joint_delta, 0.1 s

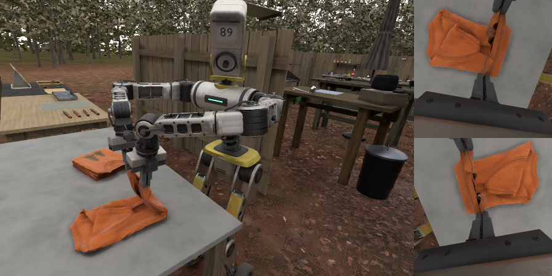R joints 90 39 -93 99 92 -77 -18, 463 -119 937, 4 17 -98, 98 -22 0, 3. L joints 95 17 -101 77 104 -74 -44, 494 16 937, -4 -17 -98, -98 22 0, 3. Torso joints 407. Base. Camera 886 555 1347, -75 -57 -35, -62 78 6

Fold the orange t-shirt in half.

R499494500516496500513498 L506520493534500504519498 B509500490
